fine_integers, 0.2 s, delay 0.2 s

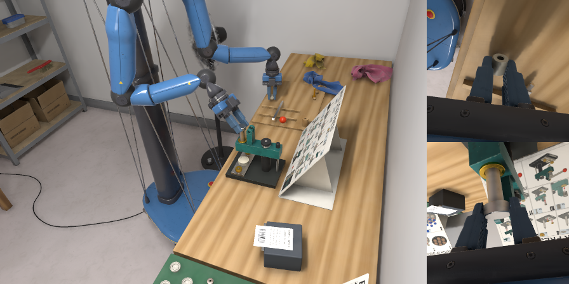R 423 -160 987, 66 -18 -73, 26 97 0, 33. L 396 354 819, 3 -11 -99, 97 25 0, 18. Base. Camera 802 -1102 1717, -37 70 -61, 91 40 -10
42344,-16003,98742,3078,23750,-1268,3287,39604,35375,81896,18686,24103,-1087,1765,0,0,0

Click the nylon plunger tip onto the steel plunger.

42362,-16006,98816,3075,23710,-1272,21,40917,35590,80433,18582,24185,-1092,39,1,3,1
